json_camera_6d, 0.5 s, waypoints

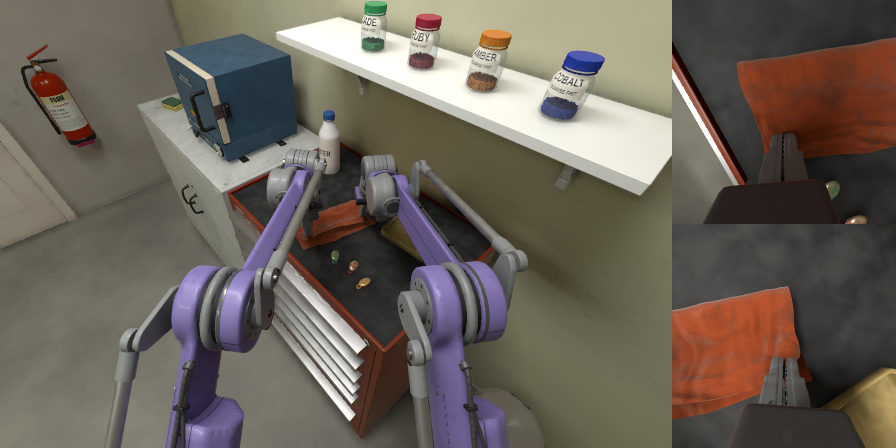R 87 -32 964, -5 39 92, 99 -11 10, 2. L -81 22 913, -2 66 75, 92 -28 27, 1. Camera 1603, 0 -69 -72
{"right": {"position": [0.087, -0.032, 0.964], "rotation": [-0.135, -0.914, 0.384, 0.990, -0.105, 0.096], "gripper": 0.002}, "left": {"position": [-0.081, 0.022, 0.913], "rotation": [-0.387, -0.695, 0.606, 0.922, -0.278, 0.270], "gripper": 0.001}}

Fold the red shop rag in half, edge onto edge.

{"right": {"position": [0.096, -0.006, 0.980], "rotation": [-0.161, -0.908, 0.386, 0.985, -0.126, 0.114], "gripper": 0.017}, "left": {"position": [-0.076, 0.053, 0.925], "rotation": [-0.409, -0.681, 0.607, 0.912, -0.290, 0.289], "gripper": 0.016}}
